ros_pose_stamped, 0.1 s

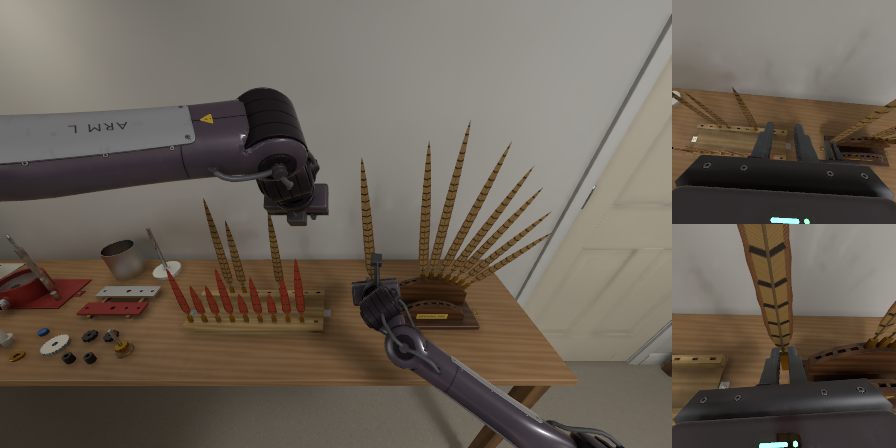R 655 -102 147, 87 -7 -50, 0 -99 13, 11. L 620 68 383, 71 0 -71, 0 -100 0, 28. Base. Head 0 31. Camera 147 0 650, 85 0 -53, 0 -100 0
right_pose: {position: {x: 0.6553, y: -0.1023, z: 0.1467}, orientation: {x: 0.864, y: 0.034, z: 0.499, w: 0.057}}
right_gripper: {position: 0.0111}
left_pose: {position: {x: 0.6199, y: 0.0685, z: 0.3833}, orientation: {x: 0.924, y: 0.000, z: 0.383, w: 0.000}}
left_gripper: {position: 0.0281}
base: {forward: 0.0000, left: 0.0000, turn_left: 0.000}
head: {pan: -0.001, tilt: 0.549}

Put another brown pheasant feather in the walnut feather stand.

right_pose: {position: {x: 0.6552, y: -0.1373, z: 0.1583}, orientation: {x: 0.864, y: 0.041, z: 0.495, w: 0.077}}
right_gripper: {position: 0.0071}
left_pose: {position: {x: 0.6303, y: 0.1182, z: 0.3734}, orientation: {x: 0.924, y: 0.000, z: 0.382, w: -0.001}}
base: {forward: -0.0001, left: -0.0001, turn_left: 0.000}
